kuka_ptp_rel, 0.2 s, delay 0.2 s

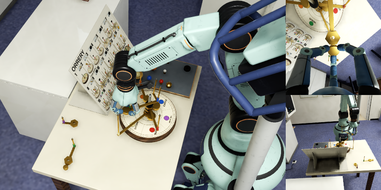R joints -16 8 116 -4 49 -85, 379 104 244, 0 -2 -100, -23 97 -1, 24, tips 0 -20 145, 19 9 145, -16 10 144. Torso joints 277. Base. Camera 113 698 1265, 19 -54 -82, -92 -38 4

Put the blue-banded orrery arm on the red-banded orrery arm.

PTP_REL {A1 5.37, A2 -0.87, A3 3.11, A4 -0.37, A5 -2.18, A6 -12.76}
GRIP(9.1)
